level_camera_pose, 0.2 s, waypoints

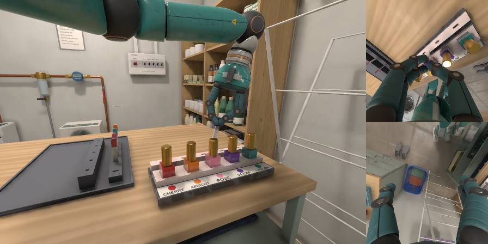R 347 -137 -130, 0 100 0, -70 0 71, 126, tips 0 -75 146, 12 74 147, -12 74 147. L 98 100 413, -25 97 -3, 87 22 -44, 0, tips 0 6 145, 12 -7 147, -12 -4 145. Base. Head 45 14. Camera 239, 0 25 97, 100 0 0
R587466218500600500430500571126t500500500i500500500m500500500 L525525353475597497587522456000t500500500i500500500m500500500 B500500500 E500500

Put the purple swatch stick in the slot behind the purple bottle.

R587465217500600500430500571126 L532527355472596498587524456000t500496498i500507497m500501499 E499500
